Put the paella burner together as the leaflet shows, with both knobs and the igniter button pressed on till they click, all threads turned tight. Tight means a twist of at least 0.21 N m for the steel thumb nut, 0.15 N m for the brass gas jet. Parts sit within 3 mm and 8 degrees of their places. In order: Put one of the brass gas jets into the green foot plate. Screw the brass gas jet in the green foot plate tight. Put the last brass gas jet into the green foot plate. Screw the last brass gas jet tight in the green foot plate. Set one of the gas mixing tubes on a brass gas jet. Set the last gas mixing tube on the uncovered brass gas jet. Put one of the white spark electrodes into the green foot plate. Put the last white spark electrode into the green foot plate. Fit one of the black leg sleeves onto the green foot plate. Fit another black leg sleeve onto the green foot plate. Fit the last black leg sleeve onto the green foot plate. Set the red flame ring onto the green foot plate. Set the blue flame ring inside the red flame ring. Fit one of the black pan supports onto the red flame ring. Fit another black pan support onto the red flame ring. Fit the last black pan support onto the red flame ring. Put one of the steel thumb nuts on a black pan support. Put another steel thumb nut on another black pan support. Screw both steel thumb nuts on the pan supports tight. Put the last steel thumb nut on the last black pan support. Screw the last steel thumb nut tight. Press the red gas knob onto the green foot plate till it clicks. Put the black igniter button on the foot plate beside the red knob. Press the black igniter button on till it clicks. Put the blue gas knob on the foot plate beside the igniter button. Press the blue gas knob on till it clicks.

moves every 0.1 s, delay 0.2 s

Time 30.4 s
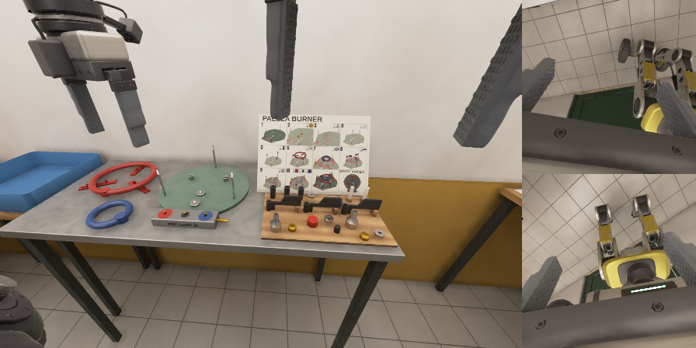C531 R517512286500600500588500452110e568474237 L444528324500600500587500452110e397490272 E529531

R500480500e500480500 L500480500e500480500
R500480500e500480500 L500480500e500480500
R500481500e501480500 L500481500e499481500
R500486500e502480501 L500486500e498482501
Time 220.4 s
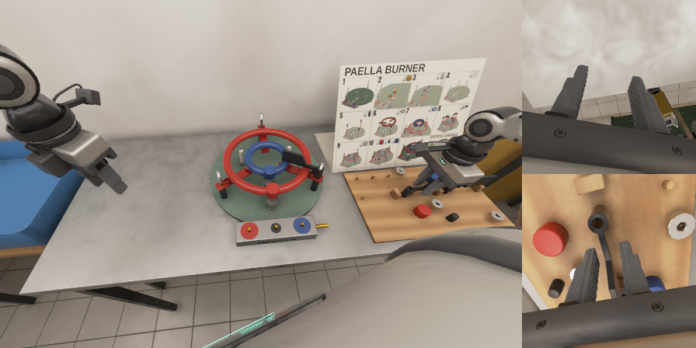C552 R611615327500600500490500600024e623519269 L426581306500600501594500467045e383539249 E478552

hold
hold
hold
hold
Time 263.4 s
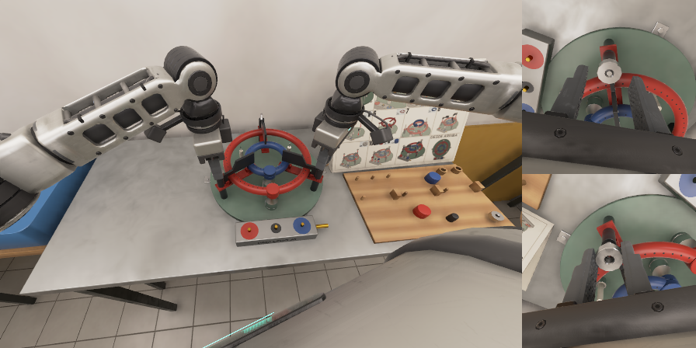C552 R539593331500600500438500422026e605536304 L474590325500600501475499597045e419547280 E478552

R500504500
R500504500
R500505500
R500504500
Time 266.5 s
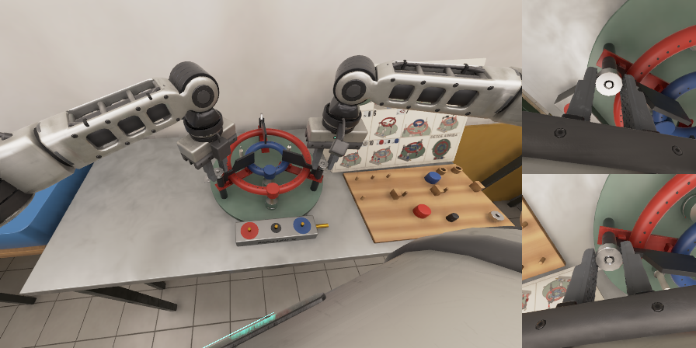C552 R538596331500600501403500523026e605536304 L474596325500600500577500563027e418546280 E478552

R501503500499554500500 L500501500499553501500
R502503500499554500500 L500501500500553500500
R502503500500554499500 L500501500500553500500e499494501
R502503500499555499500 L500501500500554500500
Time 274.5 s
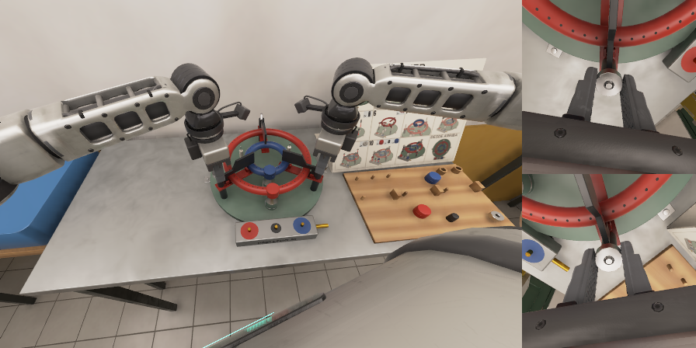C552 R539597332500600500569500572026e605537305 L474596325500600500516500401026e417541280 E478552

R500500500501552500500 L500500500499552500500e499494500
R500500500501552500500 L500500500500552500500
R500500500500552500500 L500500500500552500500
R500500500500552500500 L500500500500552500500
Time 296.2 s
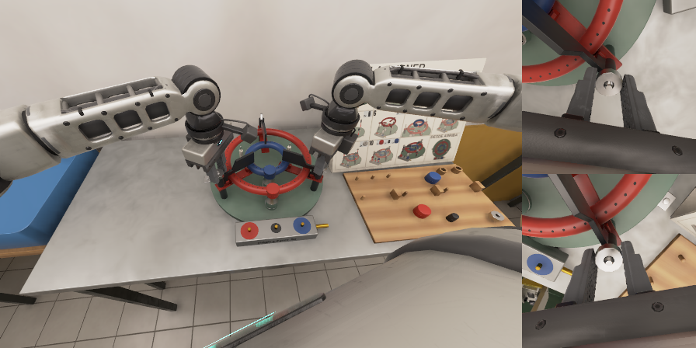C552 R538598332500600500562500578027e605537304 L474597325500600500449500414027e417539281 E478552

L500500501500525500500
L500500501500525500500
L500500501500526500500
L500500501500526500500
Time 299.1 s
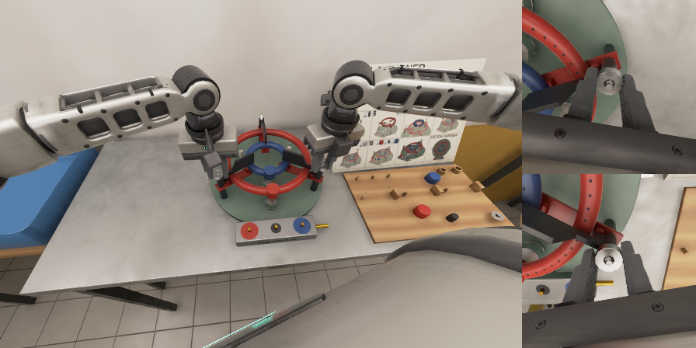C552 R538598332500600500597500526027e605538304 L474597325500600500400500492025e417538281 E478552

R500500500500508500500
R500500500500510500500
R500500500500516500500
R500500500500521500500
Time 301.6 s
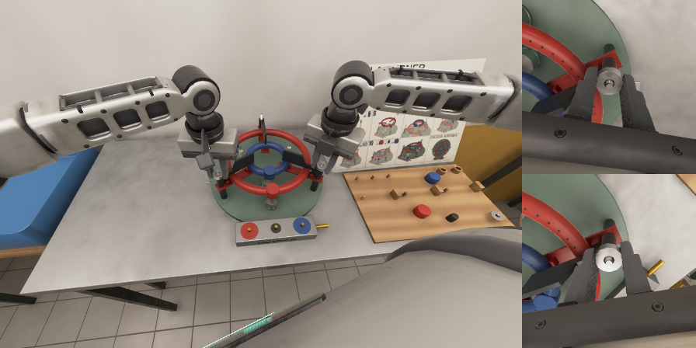C552 R538598332500600500578500437026e605538304 L474597325500600500401500515026e417538281 E478552

R500500500500513500500 L500500500500514500500
R500500500500506500500
R500500500500502500500
hold
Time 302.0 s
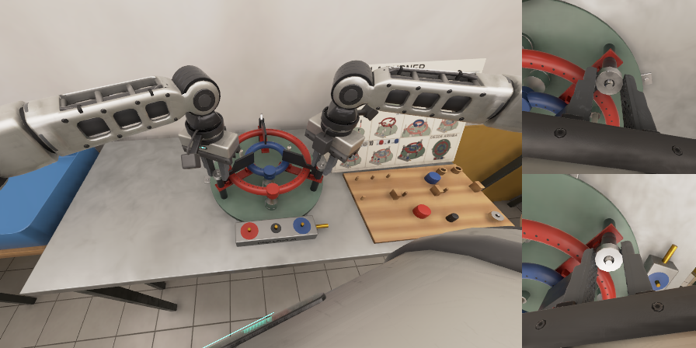C552 R538598332500600500561500421027e605539304 L474597325500600500407500538027e417538281 E478552

R500500500500501500511 L499500500500500500511
hold
R500500500500500500500
hold
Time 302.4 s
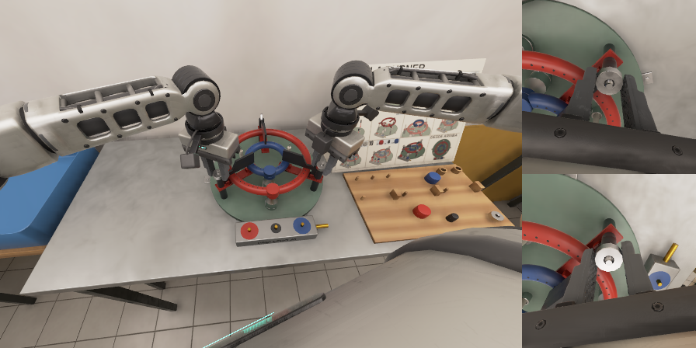C552 R538598332500600500560500420038e605539304 L474597325500600500407500538038e417538281 E478552

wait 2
R500491500 L500491500
R501482500500500500507 L500481499500498500500
R506477499500499500500 L495478498500487500500
R513478498500498500500 L489480496500473500500e491488497
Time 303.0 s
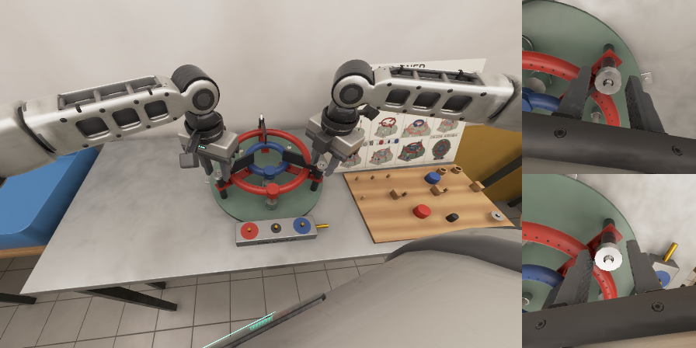C552 R538595332500600500560500420038e605538304 L474594325500600500407500537038e417536281 E478552

R525485495500496500500 L485485495500461500500e485490493
R536493493500494500500 L483489493500453500500e483494491
R546503491500492500500 L481493493500450500500e484499491
R552511490500490500500 L480495493500449500500e483497490
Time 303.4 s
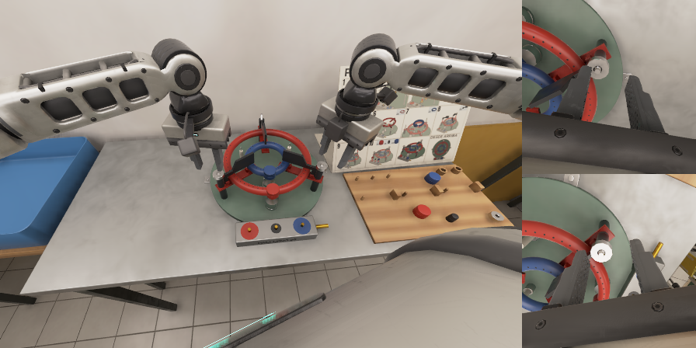C552 R547587330500600500564500423045e613533295 L469586323500600500400500492038e411532278 E478552

R556514490500490500500 L481497493499449500500
R557514490500490500500 L481497493499449500500
R557514490500490499500 L481498493500449500500
R557514489500490499500 L480498493500449500500
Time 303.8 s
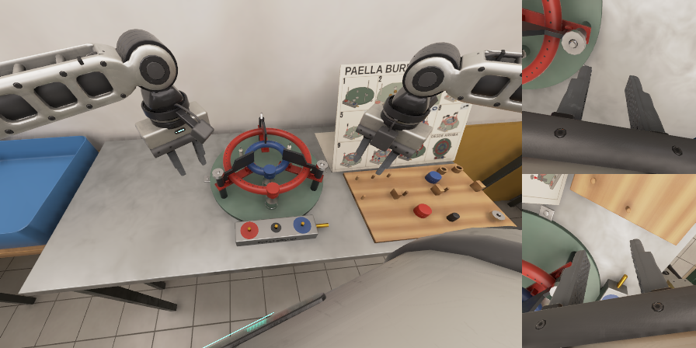C552 R570591326499600501574501433045e622524273 L460583320500600500434500425038e404531274 E478552

R556514489500490500500e504488464 L481498493499449500500
R557514490500490500500 L481498493499448500500
R557514490500490500500 L481498493500448500500
R557514489499490499500 L481498493500449500500
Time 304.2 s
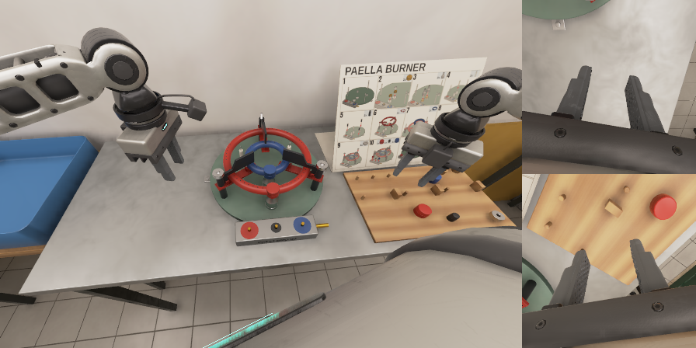C552 R595598321499600500583501445045e624519258 L452583317500600500506500400038e397532268 E478552

R557514490500490499500 L481497493500449500500e488496488
R557514490500490500500 L481498493499449500500
R556514490500489500500 L481497493499449500500
R556514490500489499500 L481498493500449500500
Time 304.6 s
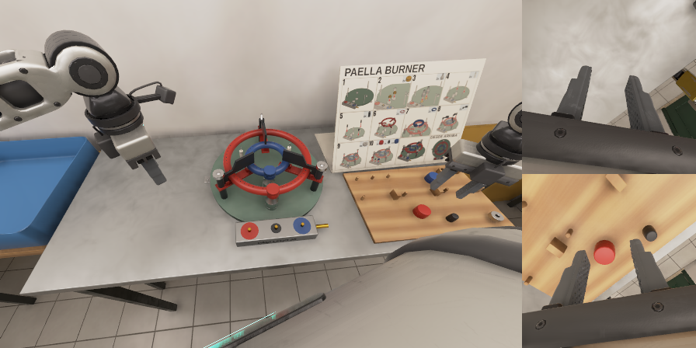C552 R624605316499600500591501459045e624517252 L442581314501600500581500441038e391531262 E478552

R555515490500490499500 L481498493500449500500
R551515490500491499500 L480498494500449500500
R538514493500493499500e500506505 L480498493499449500500e490496486
R524511496500495499500e501510505 L481498493499449500500
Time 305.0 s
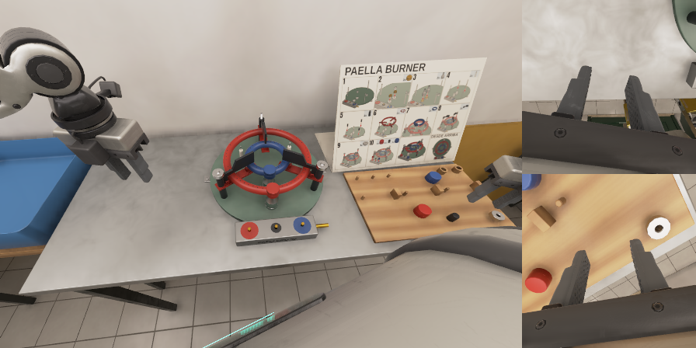C552 R645610312499600500596500472045e624520253 L434581311501600500600499505038e386531256 E478552

R512507499 L481498493500449501500
R504502500500499500500 L481499493500449501500
L481500493500450500500
L482501493500453500500e492499485
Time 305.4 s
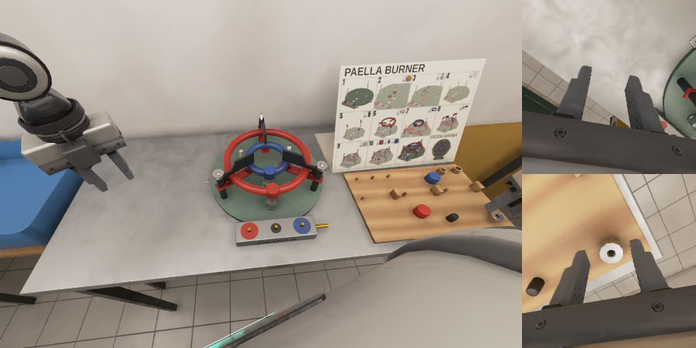C552 R654615310500600500597500478045e625524255 L426580308500600500568500574038e382531250 E478552

L486502495500463500500e495497490
L491503497500474500500
L495503499500487500500
L498501500500496500500
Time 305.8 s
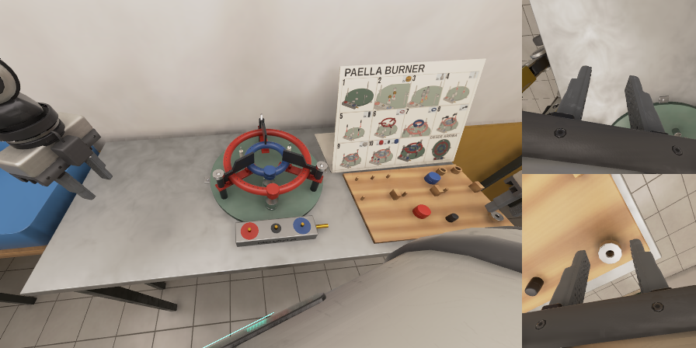C552 R654615310500600500598500478045e625524255 L419581305500600500511500599038e380531245 E478552

hold
hold
R499509496
R498516493
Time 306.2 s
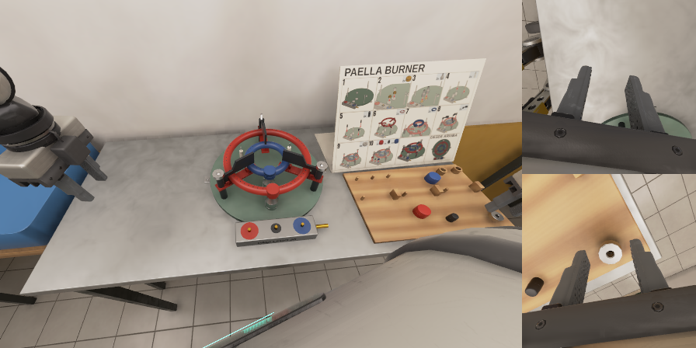C552 R654615310500600500598500478045e625524255 L418582305500600500504500600038e380531244 E478552

R498514496 L501500500
R499508499
R500503500
hold
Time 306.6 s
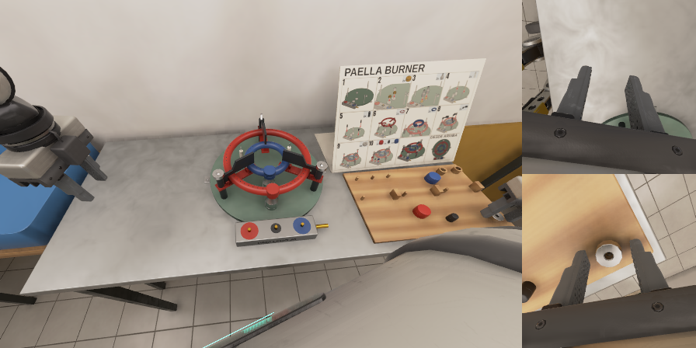C552 R653620308500600500598500478045e625525256 L418582305500600500504500600038e380531244 E478552

hold
R500500500500500500477
hold
hold
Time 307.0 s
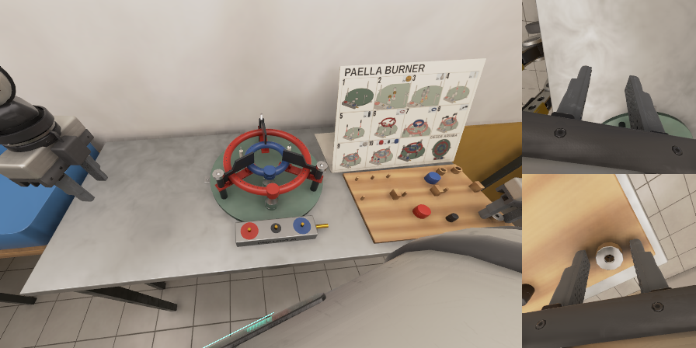C552 R654621308500600500598500478030e625525256 L418582305500600500504500600038e380531244 E478552

hold
hold
R500500500500500500493
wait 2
R499492500
R496485502500499500500
R489482505500495500500
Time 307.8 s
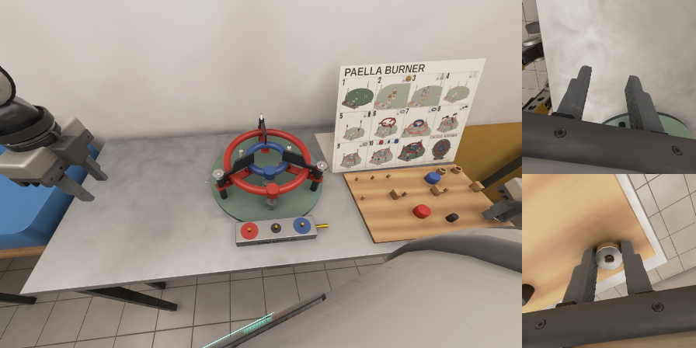C552 R653618308500600500598500478027e625524255 L418582305500600500504500600038e380531244 E478552

R480482510500490500500
R466484516500484500500
R454486522500479500500
R447487525500477500500
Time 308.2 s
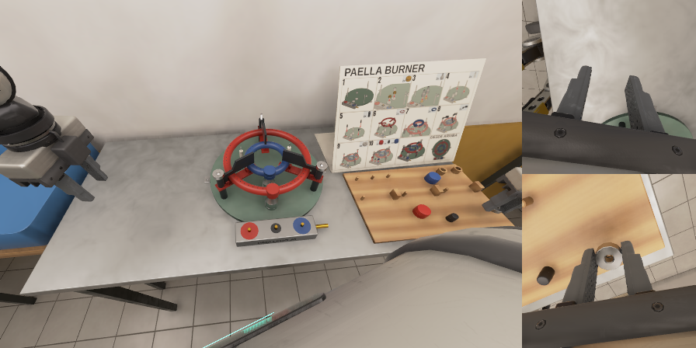C552 R641611314500600500600500497027e624521253 L418582305500600500504500600038e380531244 E478552

R445488526500475500500
R445489527500475501500e500507518
R445489527500475501500e500511521
R445489527500475500500
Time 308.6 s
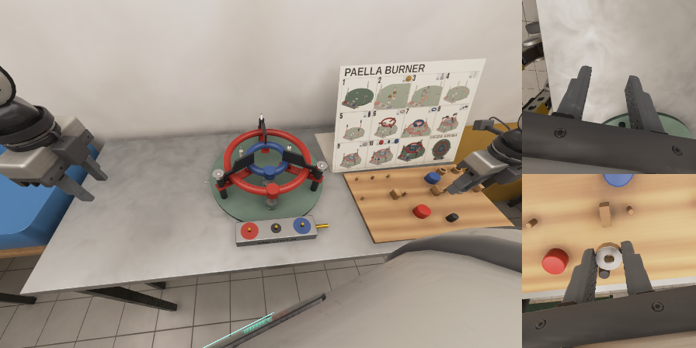C552 R621606324500600500595500530027e624521259 L418581305500600500504500600038e380531244 E478552

R445489526500475500500
R445490526500475500500
R446489527500475500500
R446489527500475500500
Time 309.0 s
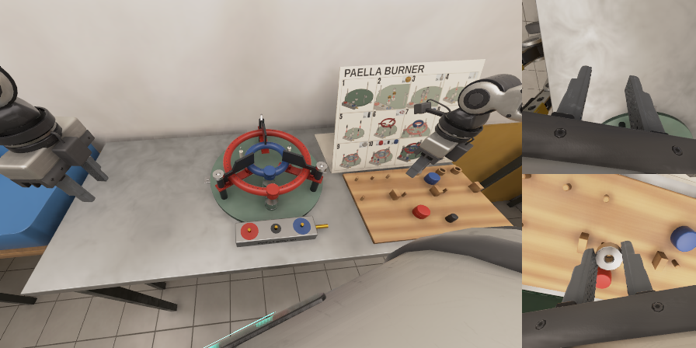C552 R593601337500600500574500567027e623526272 L418582305500600500504500600038e380531244 E478552

R445489526500475501500
R445489526500475501500
R445489526500475500500
R445489527500475500500
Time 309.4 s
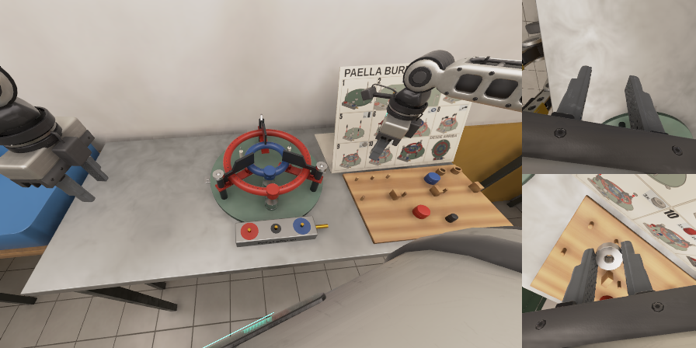C552 R569596349500600500543500590027e615532291 L418582305500600500504500600038e380531244 E478552

R446489526500475500500
R446491526501475500500
R445493527501475500500
R444494527500475500500e452501535
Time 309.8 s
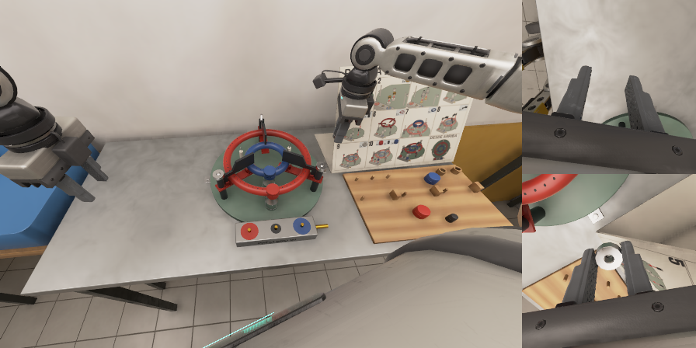C552 R545592361500600500505500600027e600536310 L418582305500600500504500600038e380531244 E478552

R444494527500475500500e450498530
R444494527501475500500e446497526
R445495526501475501500
R446495526501475501500
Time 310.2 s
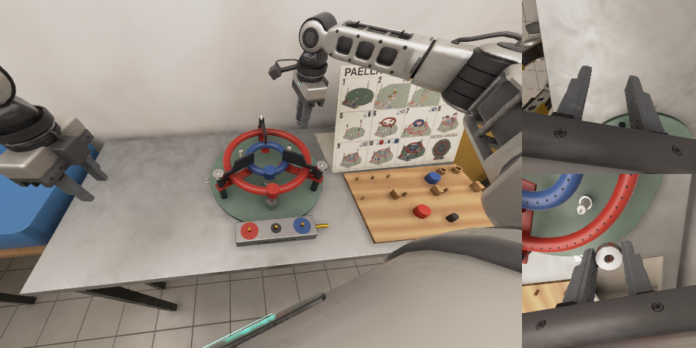C552 R523589371501600499472501596027e577536324 L418581305500600500504500600038e380531244 E478552

R449497525501477500500
R460500519501482500500
R474504513501488500500
R488504508
